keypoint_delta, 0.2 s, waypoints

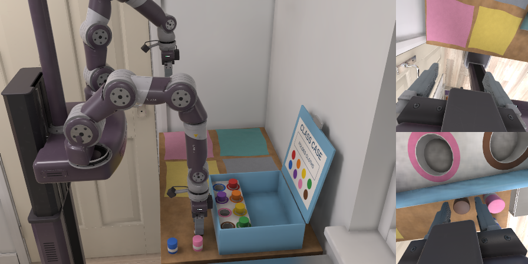R -8 966 1072, -1 100 0, 9 0 -100, 52. L -125 632 1571, 0 100 0, 9 0 -100, 94. Base. Camera 1009, 0 49 87, 100 1 0

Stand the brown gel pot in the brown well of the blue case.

R500504500500501500500501500 L500500500 B500500500
